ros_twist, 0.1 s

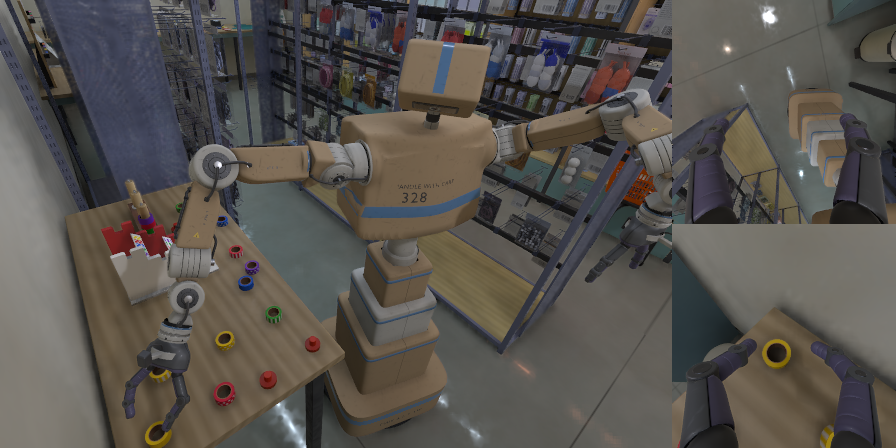R 365 -766 65, 60 -43 -68, -58 -81 0, 63, tips 0 -40 146, 0 40 146. L 454 280 234, 0 0 -100, 0 -100 0, 126, tips 0 75 146, 0 -74 147. Base. Camera 758 -560 772, -74 30 -60, 34 94 5

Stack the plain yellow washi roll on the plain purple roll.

right_twist: {linear: {x: 0.010, y: 0.005, z: -0.016}, angular: {x: 0.00, y: 0.00, z: 0.00}}
right_gripper: {position: 0.064}
right_thumb: {thumb_x: 0.000, thumb_y: 0.000, thumb_z: 0.000}
right_index: {index_x: 0.000, index_y: 0.000, index_z: 0.000}
left_twist: {linear: {x: 0.001, y: -0.001, z: 0.003}, angular: {x: 0.00, y: 0.00, z: 0.00}}
left_gripper: {position: 0.126}
left_thumb: {thumb_x: 0.000, thumb_y: 0.000, thumb_z: 0.000}
left_index: {index_x: 0.000, index_y: 0.000, index_z: 0.000}
cmd_vel: {linear: {x: 0.000, y: 0.000}, angular: {z: 0.00}}
